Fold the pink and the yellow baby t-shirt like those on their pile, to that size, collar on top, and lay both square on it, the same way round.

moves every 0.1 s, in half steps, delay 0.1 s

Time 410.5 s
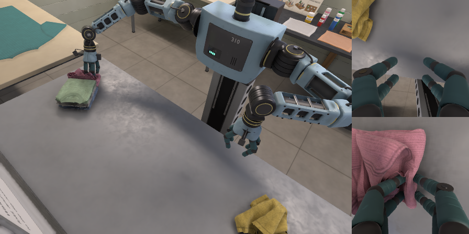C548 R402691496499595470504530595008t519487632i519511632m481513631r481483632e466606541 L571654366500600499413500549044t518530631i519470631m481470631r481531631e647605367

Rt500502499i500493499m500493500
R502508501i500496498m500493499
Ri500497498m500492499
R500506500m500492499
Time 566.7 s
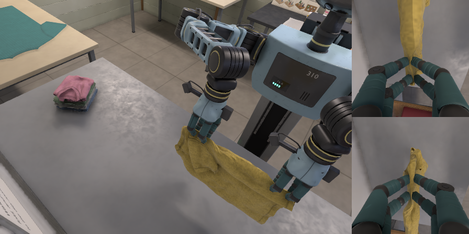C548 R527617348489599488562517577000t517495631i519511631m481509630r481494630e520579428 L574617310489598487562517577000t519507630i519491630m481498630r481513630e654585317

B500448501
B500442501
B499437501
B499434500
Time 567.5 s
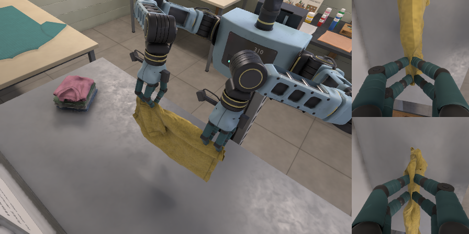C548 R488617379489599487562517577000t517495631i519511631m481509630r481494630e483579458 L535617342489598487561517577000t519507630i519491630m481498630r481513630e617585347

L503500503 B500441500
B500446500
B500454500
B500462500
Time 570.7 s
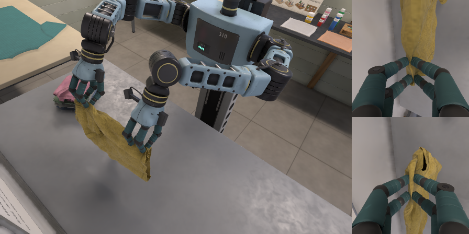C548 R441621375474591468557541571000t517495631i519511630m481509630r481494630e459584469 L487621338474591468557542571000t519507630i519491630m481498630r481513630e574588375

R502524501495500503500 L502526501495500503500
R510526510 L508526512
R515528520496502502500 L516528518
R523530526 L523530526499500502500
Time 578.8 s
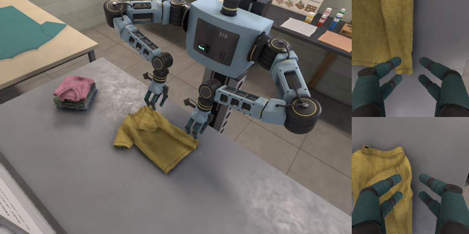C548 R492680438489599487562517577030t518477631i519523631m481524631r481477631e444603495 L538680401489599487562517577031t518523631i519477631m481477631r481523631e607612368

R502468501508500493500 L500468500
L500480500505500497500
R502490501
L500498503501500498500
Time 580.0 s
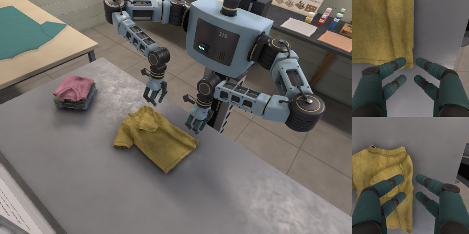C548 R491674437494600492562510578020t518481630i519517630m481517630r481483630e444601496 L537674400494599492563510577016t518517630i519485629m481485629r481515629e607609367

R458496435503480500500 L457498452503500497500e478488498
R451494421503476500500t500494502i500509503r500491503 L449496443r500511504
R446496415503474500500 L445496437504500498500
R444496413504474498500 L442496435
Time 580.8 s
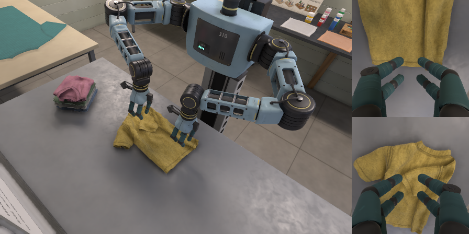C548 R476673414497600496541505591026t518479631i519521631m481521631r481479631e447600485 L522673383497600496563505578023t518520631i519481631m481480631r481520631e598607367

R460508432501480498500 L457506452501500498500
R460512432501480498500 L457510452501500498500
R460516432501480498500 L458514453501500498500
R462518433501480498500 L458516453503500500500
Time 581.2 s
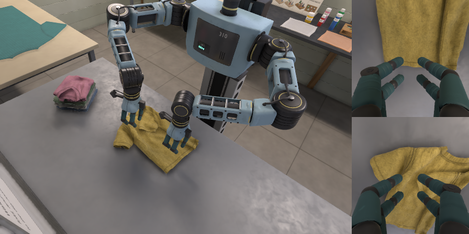C548 R470674403498600498531503595026t518479631i519521631m481521631r481479631e450602477 L516674375498600497563503578023t518520631i519481631m481480631r481520631e593608368

R462520436503480500500 L460518454503500500500
R467520439503482500500 L463518457
R469518446503484500500 L468518464501500498500
R475518454500486500500 L474516469501500498500
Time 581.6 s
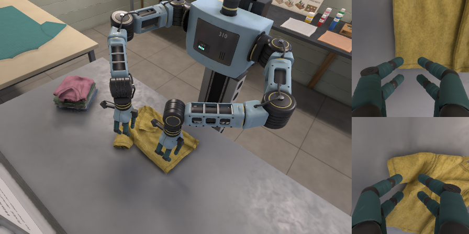C548 R465676393500600500522501598026t518479631i519521631m481521631r481479631e456605469 L510676368499600499563501578023t518520631i519481631m481480631r481520631e586610369

R481514466500490500500 L479512475
R486512476 L485508483
R493506487500496500500 L492506491
hold
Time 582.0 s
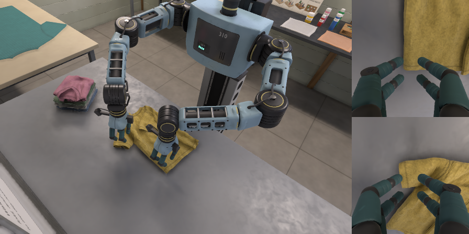C548 R462678388500600500516500599026t518479631i519521631m481521631r481479631e461608463 L506678364500600500563500578023t518520631i519481631m481480631r481520631e582611371

hold
hold
R500502500499500502500
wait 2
R500506503 L500506503
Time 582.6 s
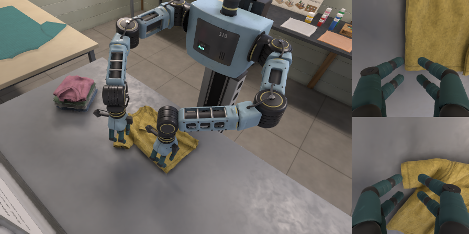C548 R461678387500600500515500599026t518479631i519521631m481521631r481479631e462608462 L506678363500600500563500578023t518520631i519481631m481480631r481520631e581611371

R502510504 L500510503
R501520506 L502520501
R502528507 L502528501
R502536507 L503538503
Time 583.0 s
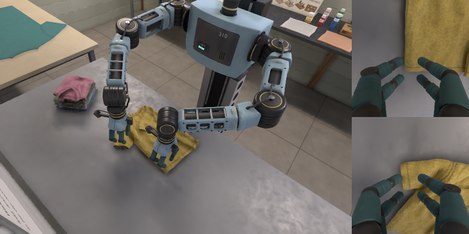C548 R461680387500600500515500599026t518479631i519521631m481521631r481479631e462608462 L506680363500600500563500578023t518520631i519481631m481480631r481520631e581611371

R502542507 L503542503
R502542507 L503542503
R502540507 L503540503
R502534507 L502532501500500500500
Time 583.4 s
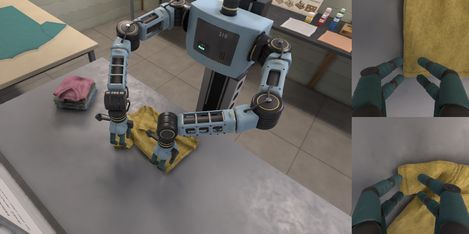C548 R461686388500600500516500599026t518479631i519521631m481521631r481479631e462611462 L506686363500600500563500578023t518520631i519481631m481480631r481520631e581614372

R501526506 L502524501
R502516504 L502516501
hold
hold
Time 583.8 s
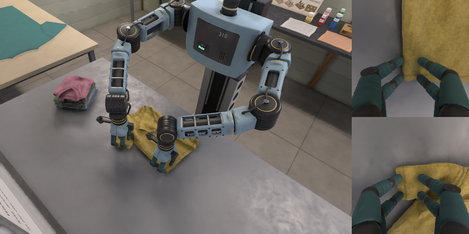C548 R461690388500600500515500599026t518479631i519521631m481521631r481479631e463613462 L506690363500600500563500578023t518520631i519481631m481480631r481520631e580616372

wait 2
R502502501 L502502501
R502504501 L502504501
R502506501 L502506501
R500508503 L502508501
R500510503 L502510501
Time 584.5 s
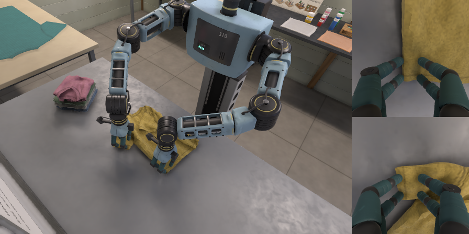C548 R462690388500600500515500599026t518479631i519521631m481521631r481479631e463614462 L506690363500600500563500578023t518520631i519481631m481480631r481520631e580616372

L502510501
R500508500 L502510501
R500508500 L502508501
R502510501 L502508501
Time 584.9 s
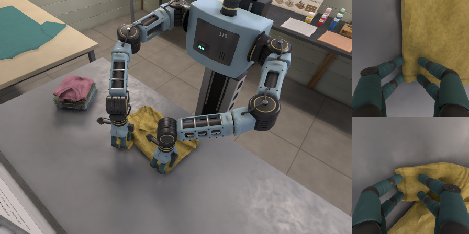C548 R462691389500600500515500599026t518479631i519521631m481521631r481479631e463614462 L506691363500600500563500578023t518520631i519481631m481480631r481520631e580617372

R502510501 L502508501
hold
hold
Lr500501500
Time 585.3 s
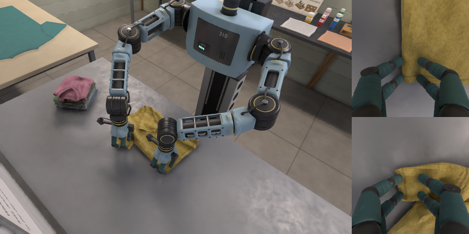C548 R462692389500600500516500599026t518479631i519521631m481521631r481479631e463614462 L507692364500600500563500578023t518520631i519481631m481480631r481519631e580617373

hold
Ri500501500
hold
Lr500502501
Rt500505500i500495500m500495500r500505500 Lt500495500i500505500m500504500r500496500
hold
Rt500505500m500495500 Lt500495500i500505500m500504500
Rt500505500i500495500m500495500r500505500 Lt500495500i500505500m500504500r500496500
R500506503t500505500i500495500m500495500r500504500 Lt500496500i500505500m500504500
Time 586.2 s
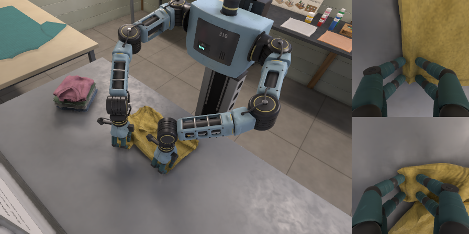C548 R462692388500600500516500599017t518484631i519517631m481517631r481483631e463615462 L507692364500600500563500578014t518515631i519485631m481484631r481516630e580617373

Rt500505500m500495500r500504500 Lt500496500i500505500m500504500r500497500
R499508502t500505500i500496500m500495500r500504500 Lt500496500i500505500m500504500r500497501
Rt500505500i500496500m500495500r500504500 Lt500496500i500505500m500504500r500497501
Rt500505500i500495500m500495500r500504500 Lt500496501i500505500m500504501r500497501
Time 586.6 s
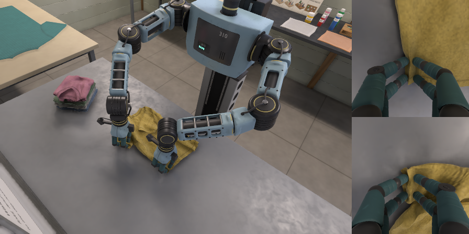C548 R462692389500600500515500599007t518490631i519513631m481512631r481488631e463614462 L507692364500600500563500578004t518510631i519490631m481488631r481513630e580617373

R502506501t500505500i500495500m500495500r500504500 Lt500496500i500506499m500504500r500496500
Rt500505500i500495500m500495500r500504500 Lt501500500i500507499m500505500r500496500
R502508501t500505500i500494500m500494500r500505500 Lm500506500r500495500
Rt500501499i500498499m500494499r500501500 Li500502499r500495500
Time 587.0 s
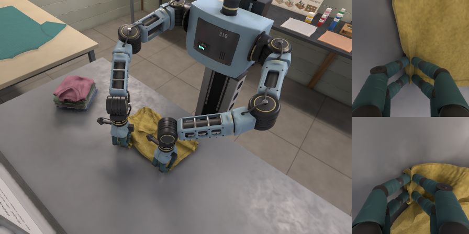C548 R462691388499600500515500599001t518494632i519511632m481508632r481490631e463614462 L507691364500600500563500578001t519509631i519492632m481491632r481509631e580617373

Rt500504498i500495498m500496498r500503499 Lt500499500m500507499r500499500
Rt500520489i500472483m500473483r500527484 Lt500492496i500514493m500514493r500488494
R500508500t500533477i500455462m500456461r500544463 L500508500t499476486i500537474m500536474r500465476
Rt500540464i500449441m500450440r500550442 Lt500465473i500549450m500548449r500452452
Rm500450441r500550443 Lt500462467i500550440m500550439r500450442
Ri500449442 Lm500550440r500450443
Rt501539465 Lt500462468
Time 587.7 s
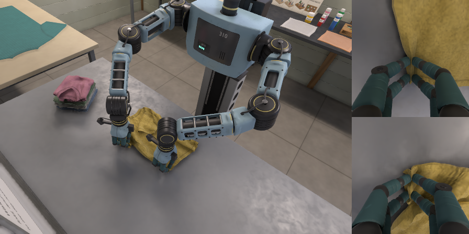C548 R462691388500600500515500599000t518495631i519510632m481507632r481491631e463614462 L507692363500600500563500578000t519508630i519493632m481493632r481509631e579617373

hold
hold
hold
hold
hold
hold
L502508501
R500508503
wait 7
R502504501500502500500 L502506501
R500500503 L502504501
R502492504499504502500 L502500501499500502500
R503482505496506502500 L503496503
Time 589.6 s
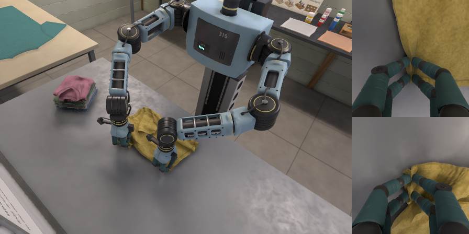C548 R462691389500600500516500599000t518495631i519510632m481507632r481491631e463614462 L507691363500600500563500578000t519508630i519493632m481493632r481509631e580617373

R507474508496508502500 L502490504497500503500
R508468509495510503500 L503486505496500505500
R507466511495510503500 L503484505496502505500
R507466511495512503500 L505484507495502506500
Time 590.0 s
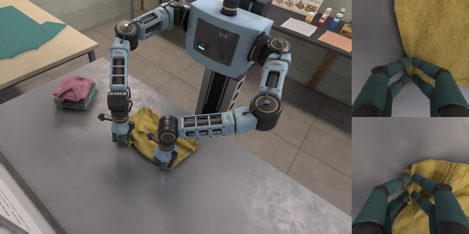C548 R462688389498600497520503598000t518495631i519510632m481507632r481491631e460612464 L507690364499600498563502578000t519508630i519493632m481493632r481509631e581616372

R508466512495514503500 L505486507493500505500
R511468514492518504500 L507486508492500507500
R516466518491520505500 L508486509491500508500
R520466524488524506500 L510484510488500511500
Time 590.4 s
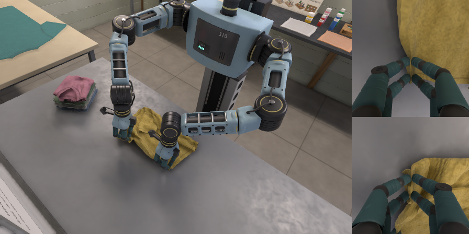C548 R463682391496600494527507596000t518494631i519510632m481507632r481491631e457608467 L507688365496600495563507578000t519508630i519493632m481493632r481509631e583615371

R523466526488528506500 L513484513486500511500
R523470529485530506500 L513486516484500513500
R524476530485532506500 L513490516484500513500
R524484530485532506500 L512494517484500513500
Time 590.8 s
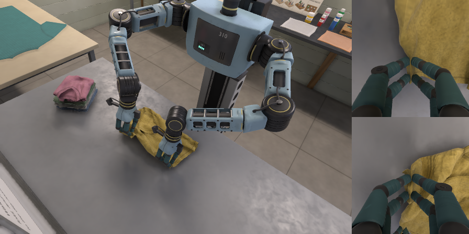C548 R466677394491599488540515590000t518494631i519510632m481507632r481491631e453605472 L509685366490599487562516577000t519507630i519493632m481493632r481509631e588613369

R526490531484532507500 L513496516484500513500
R526496531485532509500 L513500516484500513500
R529500534484534510500 L515500517484500513500
R531502535484534510500 L515502517484500513500
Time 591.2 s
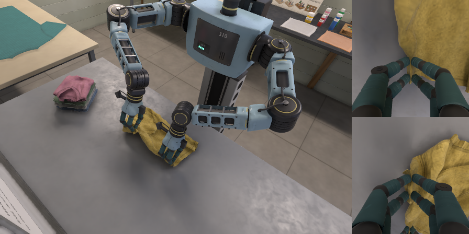C548 R470675399485597482554524581000t518494631i519510631m481507632r481491631e451602477 L510684368483596479561527575000t519507630i519493632m481493632r481509631e592612368

R531504535483534512500 L516502518484500513500
R531504535481534510500 L515504520484500513500
R530504532483532512500 L513502519484500513500
R529506534484532510500 L513504519487500513500t500464470
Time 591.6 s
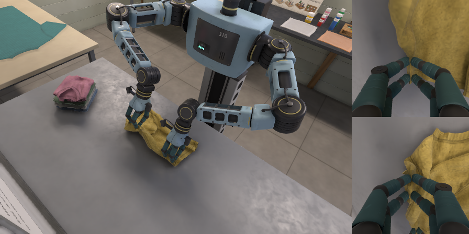C548 R474675404475594476565534568000t518494631i519509631m481507632r481491631e449602479 L512684370477593471558537572000t519506629i519493632m481493632r481509631e596613368

R527508530486530511500e504502488 L515504517486500511500t499466472
R526512529488530511500e508502484 L515506517487500513500
R526518529490528512500 L513508516486500511500
R526526529490528512500 L513510516486500511500t500467473
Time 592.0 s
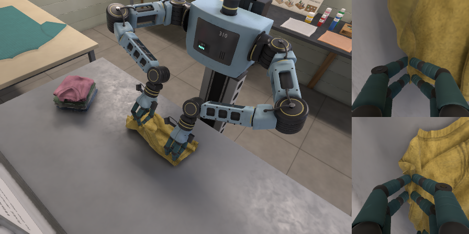C548 R478676408466590474573543554000t517494631i519509631m481507632r481491631e450602478 L514685373471589464556546569000t519505628i519493632m481493632r481509631e598613368

R524530527493528512500 L513512516487500510500
R523534526493526512500 L512514517488500511500
R522536523496524512500 L511514514490500510500
R519534521496522512500 L510512513491500508500
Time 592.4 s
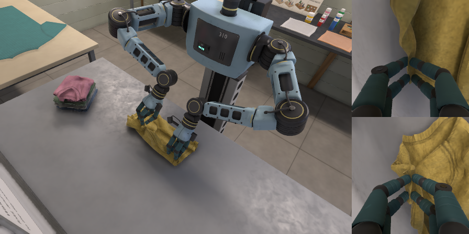C548 R481681412456587476576550541000t517494631i519509631m481507631r481491631e452605474 L516686375466585459553553566000t519505628i519493632m481493632r481509631e600616368

R516528515498516509500 L508510512492500507500
R511520512498512506500 L505508509493500505500
L505506507
R503508505499504502500
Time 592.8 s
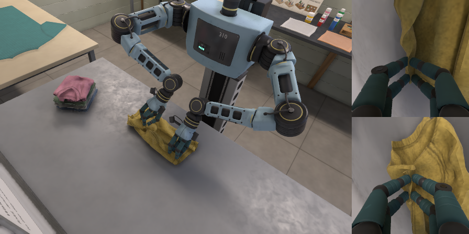C548 R483685415451584479577554534000t517494631i519509631m481507631r481491631e455609470 L517687376464582455551558564000t519505628i519493632m481493632r481509631e601618368

hold
hold
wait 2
L502500504
R502500501 L503500505
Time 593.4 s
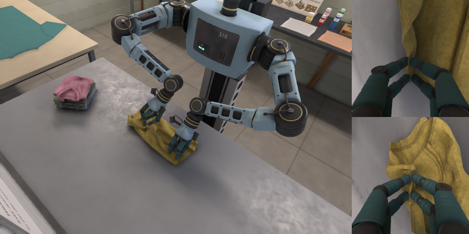C548 R483685415450584479577554533000t517494631i519509631m481507631r481491631e455609470 L517688376463581455551558563000t519505628i519493632m481493632r481509631e601618369

R502500504499500502500 L508500509499502502500
L510500513497502503500
R502500504 L513500516
R502500504499500502500 L515500517496500502500
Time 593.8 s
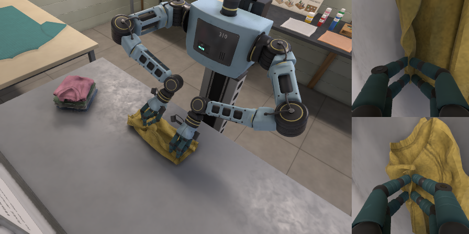C548 R483685415450584479577555533000t517494631i519509631m481507631r481491631e455609470 L518687377462581454551559563000t519505628i519493632m481493632r481509631e602618368

R502498504 L515500517496500502500
R502500504499500502500 L515500517496500502500
R502500504 L511500514
R502500504 L508500512497500503500
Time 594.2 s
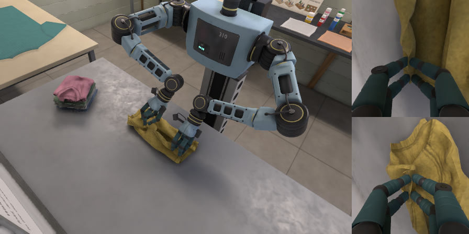C548 R483685416449583478577555532000t517494631i519509631m481507631r481491631e455609470 L520687380462579453550561561000t519505628i519493632m481493632r481509631e603619369

hold
R502500501499502502500 L503502505
hold
hold
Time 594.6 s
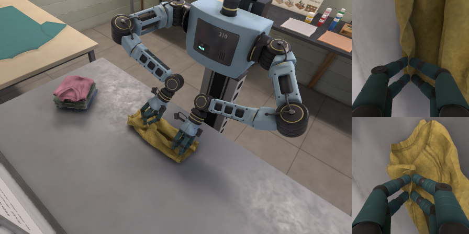C548 R483685416449583478577556532000t517494631i519509631m481507631r481491631e455609470 L521687381461579452550562561000t519505628i519493632m481493632r481509631e603619369

hold
R500502503500500500500
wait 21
R503500503
R505500504
R507500508499500502500
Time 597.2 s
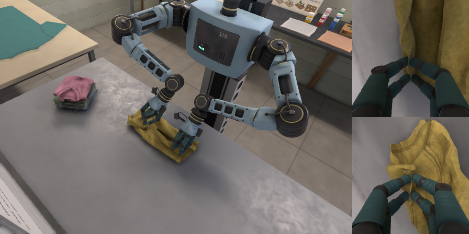C548 R483685416449583478577556532000t517494631i519509631m481507631r481491631e455609470 L521687381461579452550562561000t519505628i519493632m481493632r481509631e603619369

R508500509 L500502500
R510502513499500504500
R511502514
R511500514499500504500 L500502500
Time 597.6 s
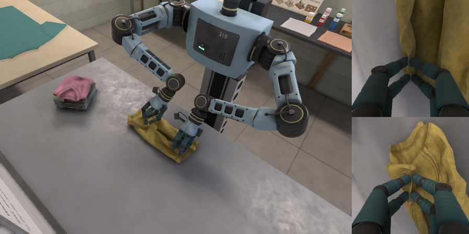C548 R484684417448582478576557532000t517494631i519509631m481507631r481491631e456609470 L521687381461579452550562561000t519505628i519493632m481493632r481509631e603619369

R513500513
R510500510
R508502509500500503500 L500502500500500497500
hold
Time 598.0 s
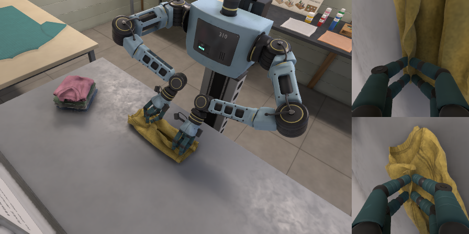C548 R486684419447581477575558532000t517494631i519509631m481507631r481491631e456610469 L520687381461579452550562561000t519505628i519493632m481493632r481509631e603619369

hold
hold
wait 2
R502498501501500496500 L502498501504498498500m500549440
R502496501501500493500t502532474i500454457m500456456r500545457 L500496503508498496500t500473480i500546454m500545454r500455457
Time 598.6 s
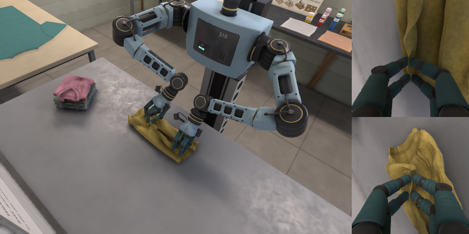C548 R486684419446581478574559532000t517494631i519509631m481507631r481491631e456610468 L520687380462579452550561561000t519505628i519493632m481493632r481509631e603619369

R502494501503500490500t501511491i500477485m500479485r500522485 L502494501511498493500t500493495i500522483m500521483r500478485
R502494501503500490500t501488499i500506498m500509498r500493498 L500494503511500493500t500512503i500493498m500492498r500506499
R502494501502500491500t501484500i500514500m500516500r500486500 L502496501508500493500t500517504i500486499m500486499r500513500
Rt501483501i500517501m500518500r500484500 L502498501505500497500t500518504i500484500m500484500r500516501
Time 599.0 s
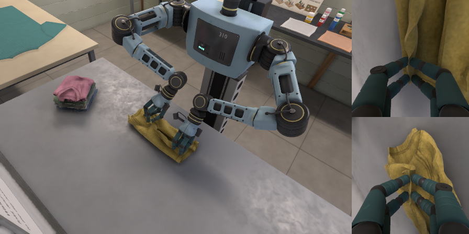C548 R487684419449583479577555533000t517492630i519508630m481508630r481491630e455609470 L520687381464582456551557564000t519507627i519492631m481492631r481508630e603618368

Rt501491501i500512501m500513501r500489501 Lt500509502i500489501m500489501r500511502
Rt500498501i500504501m500504501r500496501 Lt500502500i500496500m500496500r500504500
L499500502t500499500
Rm500498500r500501500 Lm500501500r500499500
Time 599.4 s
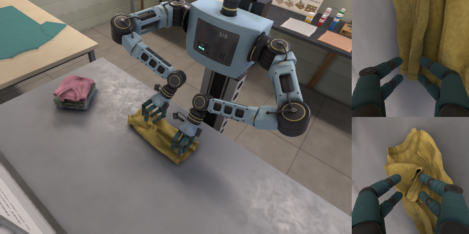C548 R487683419451585479578553533030t519477631i519523631m481524631r481477631e455609471 L521686381466584457552555565028t519523632i519478631m481478631r481522631e603617368

Rt500501500r500501500
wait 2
R503500503501500498500 L503500505501500498500
R509498505 L507498508503500497500
R515494507502500494500 L511494514504500495500
R520490511503500493500 L515490517508502493500
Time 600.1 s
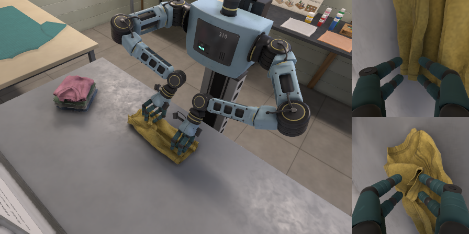C548 R487683419452585479578553533029t518478631i519522631m481522631r481478631e455609471 L521686381466584458552554566027t519522631i519479631m481479631r481521631e603617368

R521486512505500491500 L516486518509502492500
R520484514506500489500 L516484518510502490500
R516478513506498487500e490480512 L513478516512500489500
R513472513507494485500e488478518 L511474514514500489500e501472496
